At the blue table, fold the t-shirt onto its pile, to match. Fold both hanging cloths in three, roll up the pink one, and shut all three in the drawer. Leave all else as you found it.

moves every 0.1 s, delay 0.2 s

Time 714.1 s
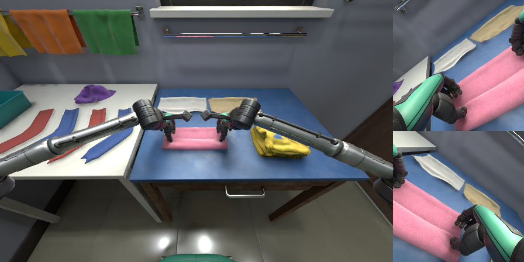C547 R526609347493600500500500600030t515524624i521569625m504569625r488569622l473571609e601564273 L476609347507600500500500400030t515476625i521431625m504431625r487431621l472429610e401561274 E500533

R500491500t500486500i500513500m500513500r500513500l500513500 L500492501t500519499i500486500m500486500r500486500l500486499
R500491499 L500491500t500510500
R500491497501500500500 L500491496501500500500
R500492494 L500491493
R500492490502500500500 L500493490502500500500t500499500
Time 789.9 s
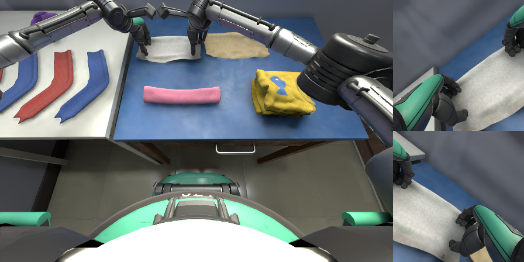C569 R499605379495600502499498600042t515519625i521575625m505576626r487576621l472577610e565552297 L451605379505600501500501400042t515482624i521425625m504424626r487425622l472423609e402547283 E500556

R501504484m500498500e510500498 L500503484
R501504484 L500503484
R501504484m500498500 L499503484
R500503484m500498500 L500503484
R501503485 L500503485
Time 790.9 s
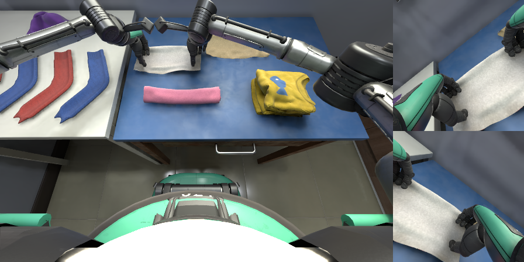C569 R498605365495600501500499600042t515519625i521575625m504575625r487576621l472577610e574554294 L451605365505600501500501400042t515482624i521425625m504425625r487425622l472423609e393546276 E500556

hold
R500503499 L500503499
Rt499499499
R500502499t499497499i500503500m500502500r500503500l500503500 L500502499t500503500i500497500m500498500r500496500l500496500
R500499499t499493499i500505500m501506500r500505500l500506500 L500499499t500506500i500495500m500495500r500494500l500495500
R500495499t500495500m501506500 L500495499t500507501m500494501l500495500
R500490500m500506500 L500490500t500504501i500497500m500495501
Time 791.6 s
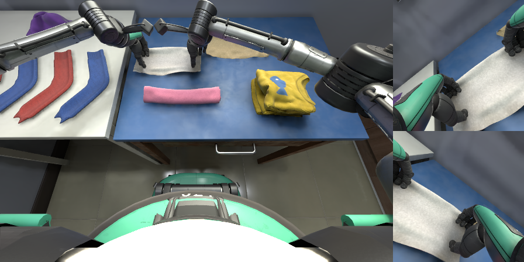C569 R499605363495600501499499600043t515518624i521576625m504575625r487576621l472578610e575554294 L451605363505600501500501400043t515482624i521424625m504424625r487424622l472422609e392546275 E500556

R500487500t501500501m500503500 L500487500t500501500i500499500m500498500
R501487500m499500500 L500488500t500499500m500500499
R501490500 L500490500m500501500
R500495500 L500494500t500499500m500501500
Rm500499500
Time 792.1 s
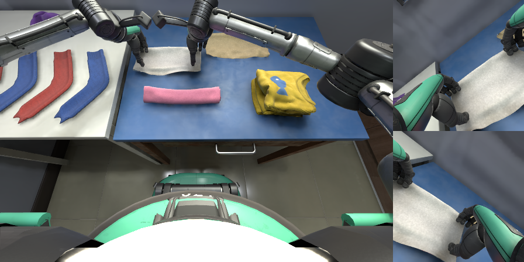C570 R499601363495600500500500600053t515513624i521580625m504582625r487581621l472583610e575552294 L451601363505600500500500400054t515488625i521420625m504419626r487419622l472417609e392544274 E500556

hold
hold
R507493502t500497500i500503500m500502500r500503500l500502500e506494500 L505494501501500500500t500502500i500498500m500498500r500498500l500498500
R513487504501500500500e512492499 L510489502
R518484505502501500500t500498500e515492498 L514486503502500500500i500498500m500498500
R518486504e515494497 L516488502
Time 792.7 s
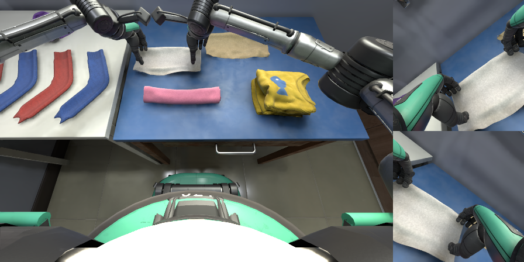C570 R499599363495600500500500600053t515513625i521581625m504581625r487581621l472584610e576551294 L452599363505600500500500400053t515487625i521419625m504419625r487419622l472416609e392544274 E500556

R520487504501500500500 L517489503501500500500
R521489505501500500500 L517491503501500500500e509496510
R522492504501500500500 L519493503
R522495504 L520496502501500500500
R524498503501500500500 L522498502501500500500
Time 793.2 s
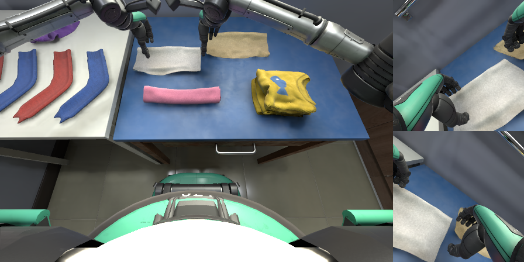C570 R508592365495600502500498600057t515511625i521583625m504582625r487583621l472585610e584548293 L459593364505600502500502400056t515489625i521417625m504417625r487417622l472415609e396542279 E500556

R525499503 L523499503501500500500
R526500503 L524500503
R527500503 L525500503501500500500
R529501503 L527500503
R530501503501500500500e519496489 L529500503e520500513
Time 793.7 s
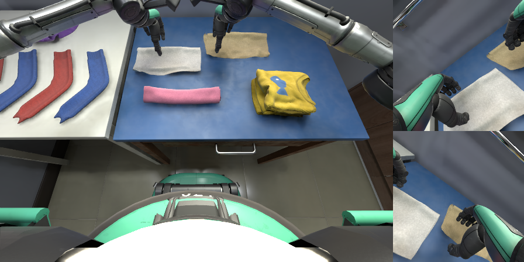C570 R521590368495600504500496600057t515511625i521583625m504582625r487583621l472585610e592547289 L470591366505600504500504400056t515489625i521417625m504417625r487417622l472415609e402543284 E500556

R531501503e519495488 L531501503e522499514
R532501503e518496487 L532501503501500500500
R534503502e517498486 L533502503
R535503503e517498486 L534502503
R536504502e517498486 L536503503
